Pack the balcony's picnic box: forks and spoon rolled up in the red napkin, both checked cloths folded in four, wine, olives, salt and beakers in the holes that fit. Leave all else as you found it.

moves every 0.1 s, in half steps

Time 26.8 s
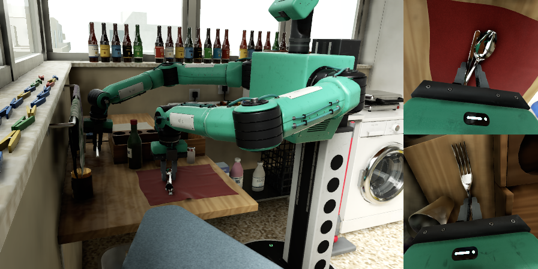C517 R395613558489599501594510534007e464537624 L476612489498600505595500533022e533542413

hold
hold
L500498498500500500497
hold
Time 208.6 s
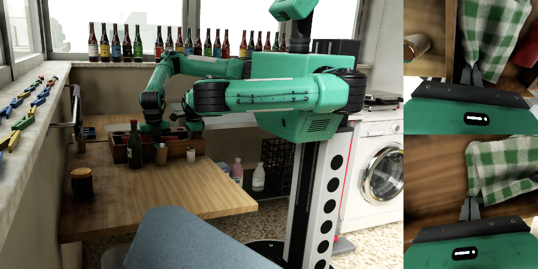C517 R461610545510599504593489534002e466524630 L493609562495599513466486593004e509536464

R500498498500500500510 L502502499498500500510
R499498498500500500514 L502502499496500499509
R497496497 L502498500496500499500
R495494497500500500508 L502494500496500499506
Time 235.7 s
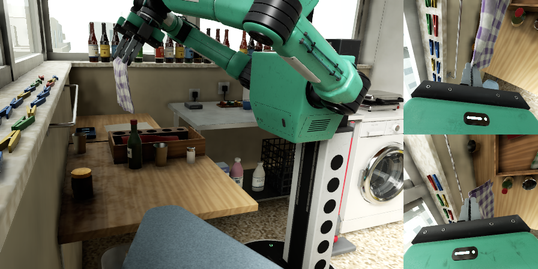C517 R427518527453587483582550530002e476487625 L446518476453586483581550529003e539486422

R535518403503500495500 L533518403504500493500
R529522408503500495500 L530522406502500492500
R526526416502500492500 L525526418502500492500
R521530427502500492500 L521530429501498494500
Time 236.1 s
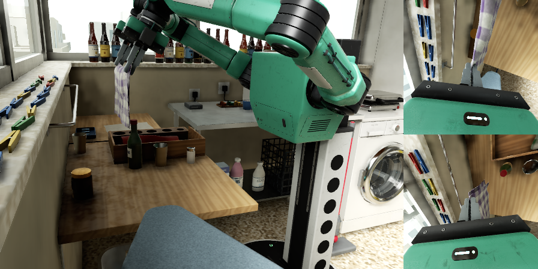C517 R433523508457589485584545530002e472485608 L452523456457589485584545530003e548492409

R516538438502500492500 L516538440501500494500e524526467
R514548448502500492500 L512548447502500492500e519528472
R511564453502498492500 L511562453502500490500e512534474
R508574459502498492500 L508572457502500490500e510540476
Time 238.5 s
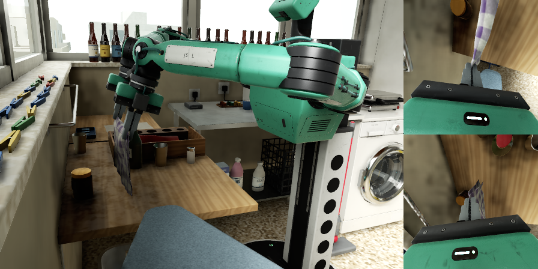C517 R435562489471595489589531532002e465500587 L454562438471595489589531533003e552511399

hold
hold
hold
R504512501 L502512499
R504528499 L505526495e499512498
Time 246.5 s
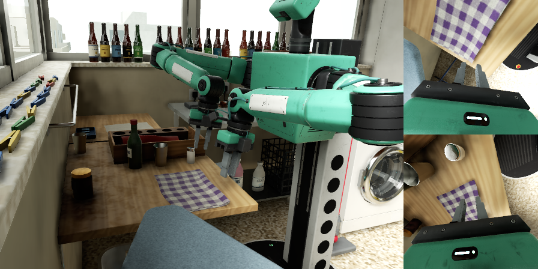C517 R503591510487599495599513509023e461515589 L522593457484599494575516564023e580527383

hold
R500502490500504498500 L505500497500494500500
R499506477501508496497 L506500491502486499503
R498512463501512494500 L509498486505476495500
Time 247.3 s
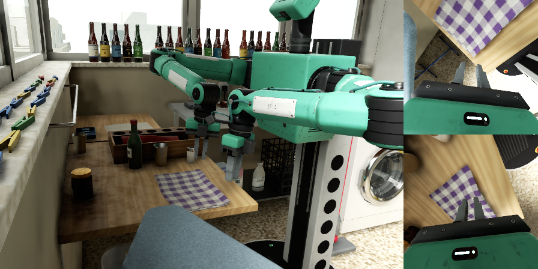C517 R502596497494600499600506492014e461520578 L525593452490599496554509584026e586528381

R501524459500518492497 L509498486506470493503
R502526464500518492500 L509498486506468493500
R502526466502518492497e505518468 L509498488505468495500
R503528470501518496500e508516467 L509500490505474495500
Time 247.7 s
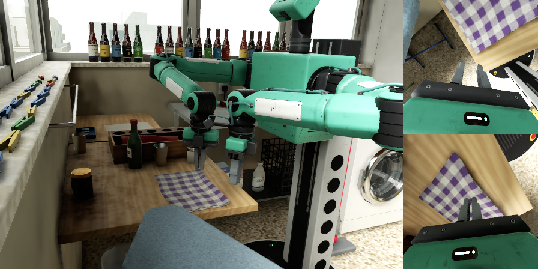C517 R502602489500600501598500479006e462525571 L527593448495600498534503594029e590529380

R503530470498516500500e507522469 L509500490503480495500e508496500
R502534474498514500500 L508502492501480494500
R501534478500514500500 L508502494501482496500
R504532484500512500500 L507506496501486496500
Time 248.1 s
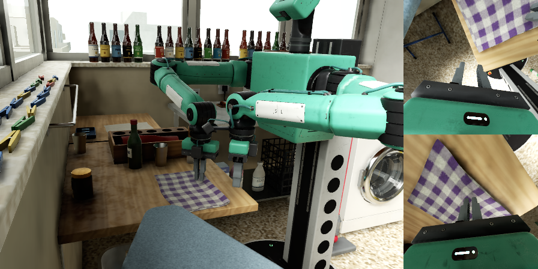C517 R503609483500600501595500469006e464530565 L528594446499600500521501598029e592528380

R505524487498510500503 L505502497500490498500
R502518492498506500503 L504500501500494498500
R500514498500502500497
R502510500
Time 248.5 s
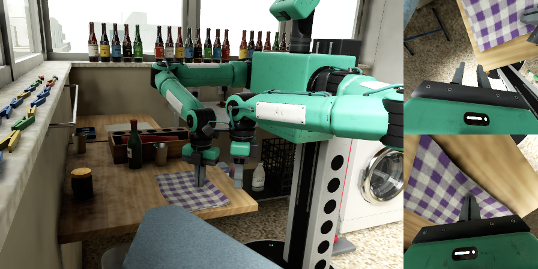C517 R503613481501600500594500465003e465533562 L529595446500600500517500598029e593529380

R503508503
R505504503
R509502506
R511502507
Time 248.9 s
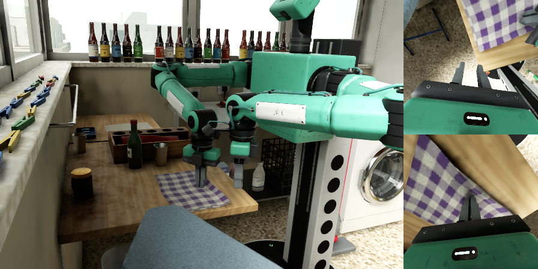C517 R504614482500600500594500465003e465533562 L529595446500600500518500598029e593529380

R513502507
R515502508
R515502508
R511498507
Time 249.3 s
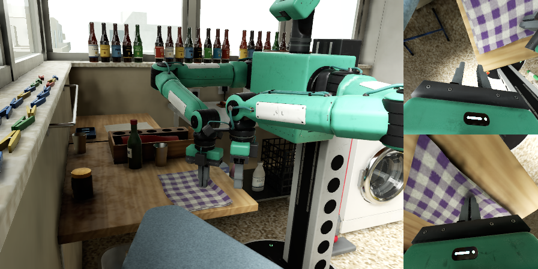C517 R506614482500600500594500465003e465533562 L529595446500600500518500598029e593529380

R505492503500500500505 L500498502500498500500
R499482498500506500500 L499500504500494500500
R490470491500516500506 L499504506500488500500
R479462483500526500500 L496508507500478500500
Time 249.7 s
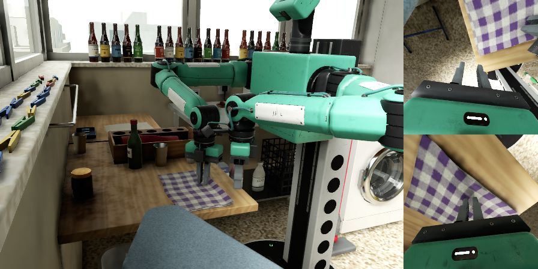C517 R505609481500600501591500458010e465532561 L528595446500600500511500599029e592529380

R469458472500532500504 L494512507500474500500
R462466462500536500500 L492512508500476500500
R457480455500538500505 L491512510500480500500
R453488446500536500500 L491512510501482502500
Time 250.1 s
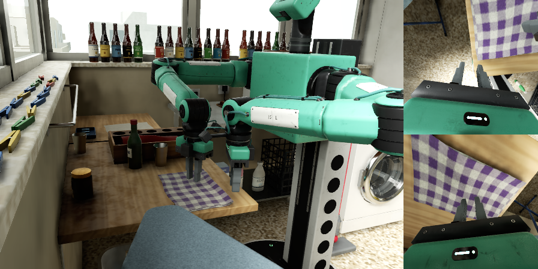C517 R497604472501600501577500436019e466529559 L526598448500600500494500600029e589531380

R450490439500536502505 L491512510501482502500
R455492436501536502500 L491512510502482500500
R464494436501536502503 L489512512502484500500
R480498438500534502500 L487514513502484500500
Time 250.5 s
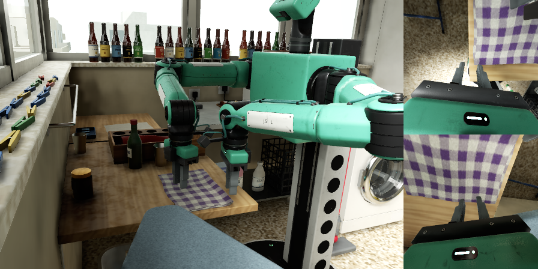C517 R487603458500600502558502419027e470530549 L524601449499600502482498598029e587532381

R495500441500534502500 L487514513502482500500
R508508440501530502500 L483516512502482500500
R514514440501528502503 L480516514502482500500
R516516448500522500500 L483516512502484500500e478502505
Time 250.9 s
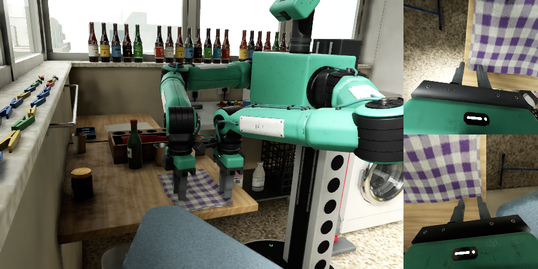C517 R489605445499600503539503408030e478532536 L520605452499600503469497595029e582535382

R514512464500516500500 L486510507500488500500e485500503
R508506481500508502500 L492504506
hold
hold
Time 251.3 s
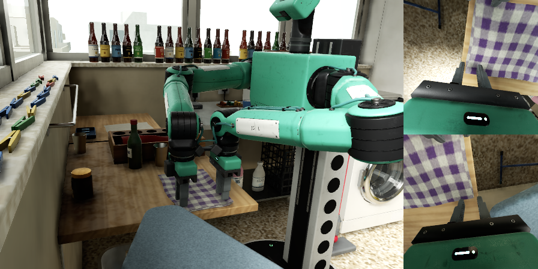C517 R490606441499600504534504406030e482534531 L519607452499600503466497594029e580535383

hold
hold
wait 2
R501496502
hold
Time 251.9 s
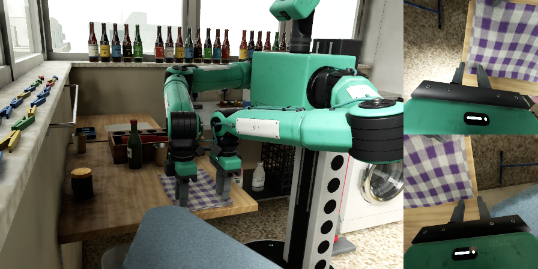C517 R490606441499600503534504406030e482534531 L519606452499600503466497594029e580535383

hold
hold
R504514511500500500503 L507514506500500500505
R507530516 L514530511
R507534514 L512532511
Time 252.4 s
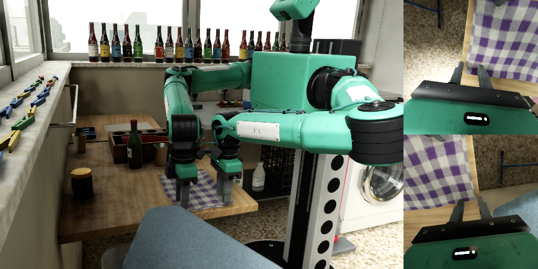C517 R491609442499600503534504406033e481535532 L520610453499600503466497594034e580536383

R505524505 L505524505
R501516502 L501516502
R501510502 L501510502
L501504502
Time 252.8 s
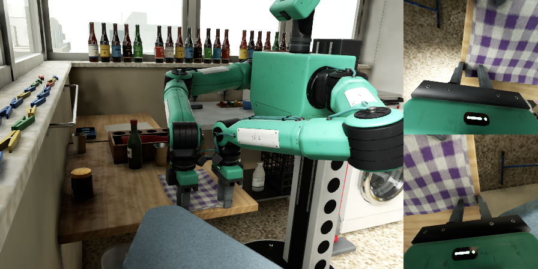C517 R491613443499600503534504406033e481538532 L521614454499600503466497594034e580539383

R501502502500500500496 L501502502500500500496
R499502504 L501502504
R499502506500500500496 L501502506500500500496
R498502508 L499502506
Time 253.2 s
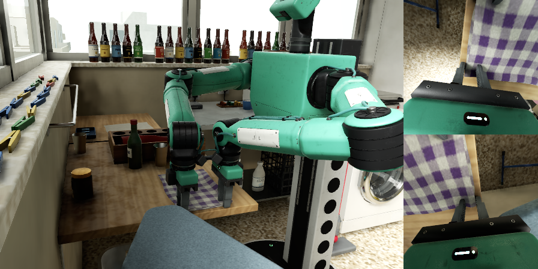C517 R491614443499600504534504406025e481538532 L520614454499600504466496594027e580539383

R498502508500500500496 L499502506502500500496
R498502508 L498502508
R498502508500500500496 L501502506500500500496
R498502508 L500502508500500500500
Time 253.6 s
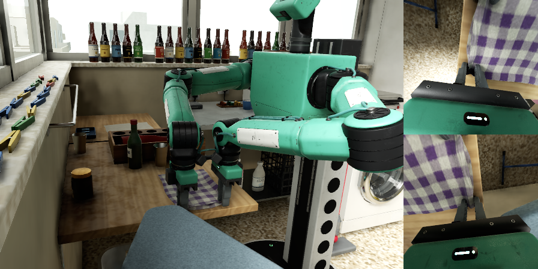C517 R491613444499600504534504406017e481538532 L520614455498600505466495594019e579539383

R498502508502500500496 L500502508500500500496
R498502508 L500502508
R498502508502500500497 L500502508500500500496
R498502510 L500502508
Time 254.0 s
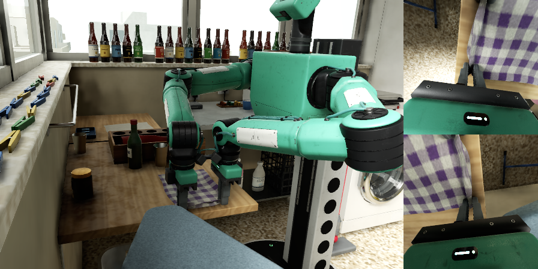C517 R490613445499600505534505406010e480537533 L520614456498600505466495594012e579539383

R498502510500500500497 L498502508502500500497
R498500510 L498502508
R498502508502500500497 L501502506500500498497
R499502506 L501502506
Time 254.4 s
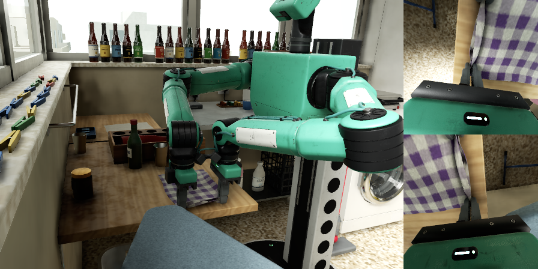C517 R490613446499600505535506406004e480537533 L519614457498600506466494594005e578539384

hold
hold
hold
R499502506500500502506
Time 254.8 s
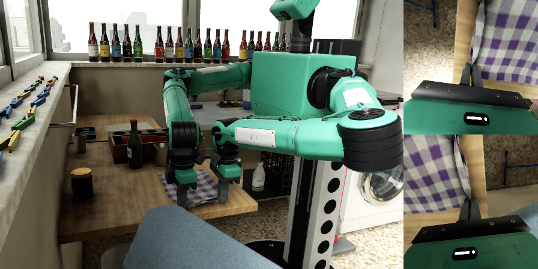C517 R490613446499600506535506406004e480537533 L519614457498600506466494594005e578539384

hold
hold
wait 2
R499496504 L501498502
R497492503 L501492504
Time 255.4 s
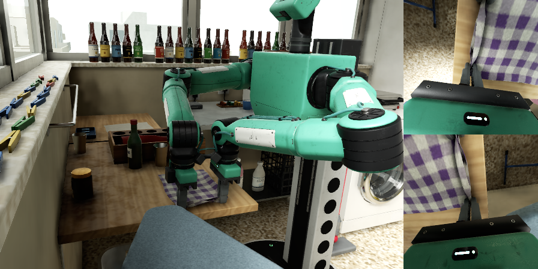C517 R490613446498600506535506406004e480537533 L519613457498600506466494594005e578539384

R497482505 L501482506502500500500
R498472508 L500474508
R498466510502500500500 L500468508
R497464512504500501500 L499462512502502500500e496478499
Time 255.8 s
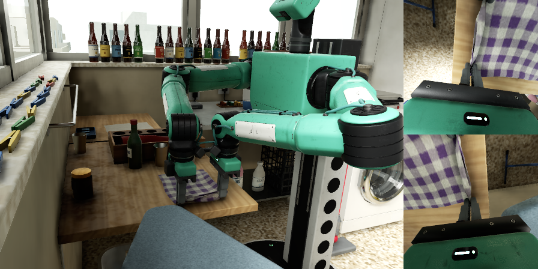C517 R489608448498600507535507406004e479534535 L519608458498600507466493594005e578538384

R494456517504500501500 L498456518504502501500
R492450525504500501500 L494452525505500503500
R491450531505500503500 L491452531505500503500
R490456533 L490456535504500501500
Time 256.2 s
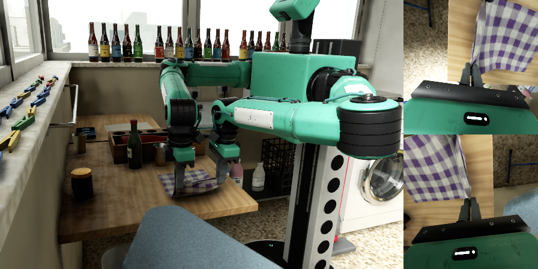C517 R487598452496599510534511407004e477528537 L517599463496599510466489593005e576533384

R489460537 L489460537
R486466542498500500500 L489466540498500500500
R483472547495500497500e472480549 L485472548494500499500
R482476551493500496500 L484478552493500496500
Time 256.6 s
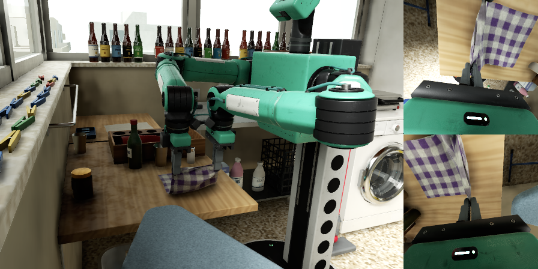C517 R484592461497600508534509407004e472523546 L514592472497600508466491594005e566530388

R481484553492500498500 L483486554493500496500
R484496552492500498500 L485496554493500496500
R482502551491500496500 L484500552490500498500
R482504551489500495500 L484504552489500495500
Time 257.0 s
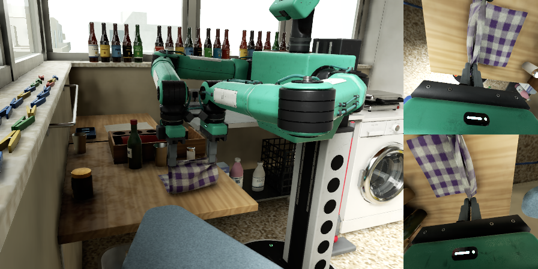C517 R481591471500600502534502406004e466522559 L510591482499600502466498594005e552528396

R482506551487500495500 L484506552489500495500e432490552
R482510549488500497500 L484510550489500495500
R483516545488500497500 L485516546488500497500
R484522542488500497500 L488522542489500495500
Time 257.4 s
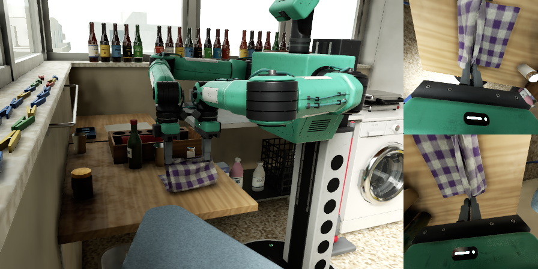C517 R477594481503600493535493406004e462525574 L507594492502600493466507594005e538527408

R487526540489500495500 L489526539489500495500
R488530536491500496500 L489528537491500496500
R489530530492500498500 L490530533492500498500
R492528527494500499500 L494530527494500499500
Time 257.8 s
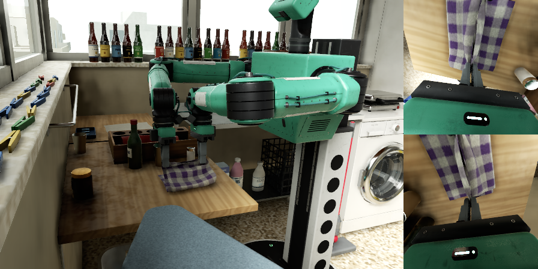C517 R474600488505599487534486407004e460530585 L504601499505599486466514593005e529529418

R493528523494502499500 L497530522496500499500
R494528517 L496528518496500499500
R495524513498500500500 L497524512
R498516508 L500518508499500498500
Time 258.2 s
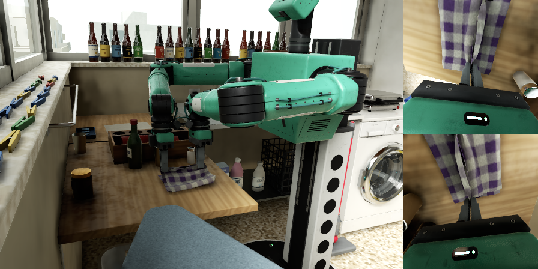C517 R473606492506599485534483407004e460534591 L503606502505599484466517592005e525533424

R500508502498500500500
hold
hold
R502498500500500502500
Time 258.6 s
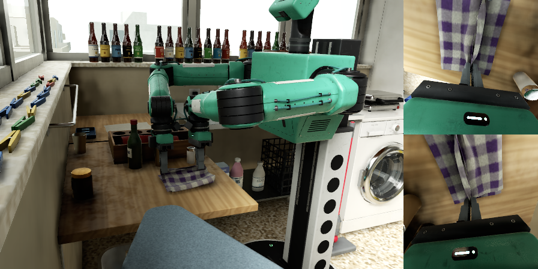C517 R473607492507598484534483407004e460535591 L503607503506598484466517592005e524533424

hold
hold
R499500504 L501502504
R499504506 L500504510
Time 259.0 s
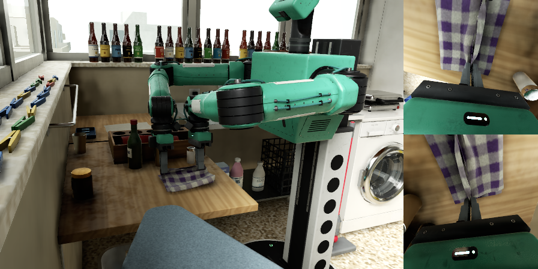C517 R473607492506598484534483407004e460535592 L502607503506598484466517592005e524534425

R498508510 L499508514
R497510512 L498508516
R497510512 L498510516
R498510510 L500510516
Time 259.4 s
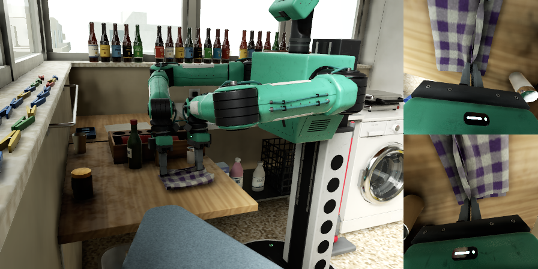C517 R472609495506598484534483407004e460536594 L501609506506598484466518592005e522535428

R496508509 L501510515
R496508509e500502508 L501508513
R497506505e500498502 L502506509
R499504504500500502510 L503504507e497498505
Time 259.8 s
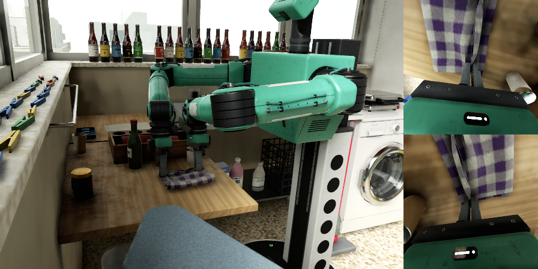C517 R472611496507598484534483407004e460536595 L501611508506598483466518592005e521536430

R500500502501500502503 L503502505502500500500e500500500
R499498504502500500505 L501500504504500501511e500498500
R501498506504500501500 L501500506504500501500e503506497
R500496508505500503516 L498496508506500501512
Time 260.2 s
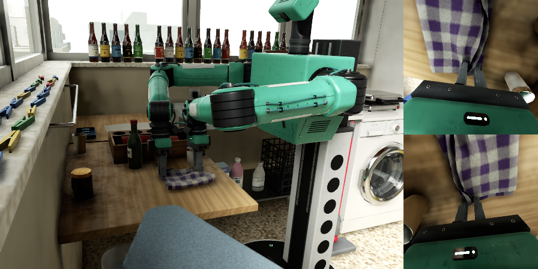C517 R471611498506599486534485407024e460536596 L501611510506599486466515593024e521536430

R498490508505500503500 L498492510505500503500
R500498510508500502500 L500496510505500503500
R497490512508500502500 L497490512507500504500
R497486514509500504500 L497486512509500504500
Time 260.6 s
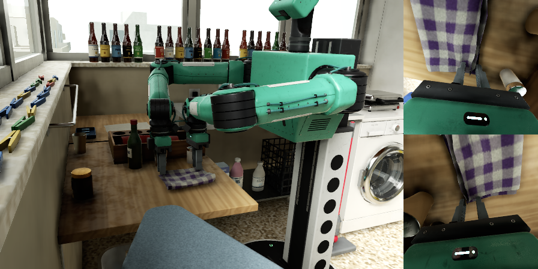C517 R470610500504600491534490407024e459533595 L500610512503600491466510593025e521537429

R499480512507500504500 L500480510509500504500
R500474508507500504500 L500476508508500502500
R501468506506500501500 L499470506506502501500
R501462502506500501503 L500462502506504501503
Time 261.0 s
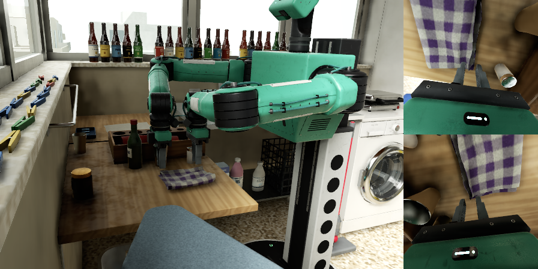C517 R470605501502600496534495406024e459529594 L499605514502600496466504594025e522536428

R502456500506500501500 L511454488506514501500
R505448497 L520446474504526501505
R506446493503500503500 L530448458503532503500
R506450491503500503503e502486490 L536454449504532501500e542470442
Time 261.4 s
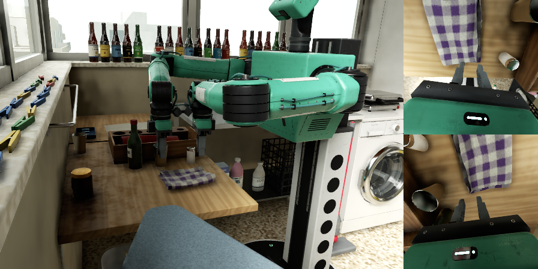C517 R470594501500600499534499406030e460524593 L503594508500600499484501599030e527531421

R506462493504500501500e503482488 L535470448502534500500
R506474493 L531484454500534500500
R503478495 L528492459500536500500
R507484497 L528496459500536500503
